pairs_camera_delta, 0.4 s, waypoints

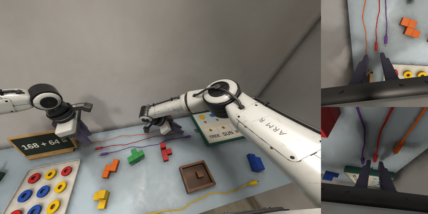R 117 134 636, 69 41 60, -22 -67 71, 22. L -338 144 501, -3 67 74, 38 69 -61, 35. Base. Camera 569, 0 -72 -69

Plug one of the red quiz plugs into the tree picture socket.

R: position x=+0 y=+15 z=+13 rotation rx=+0.1 ry=+0.0 rz=-0.2 | L: position x=+0 y=+0 z=+0 rotation rx=+0.4 ry=+0.1 rz=-0.7 | base forward=+0 left=+0 turn_left=+0.0
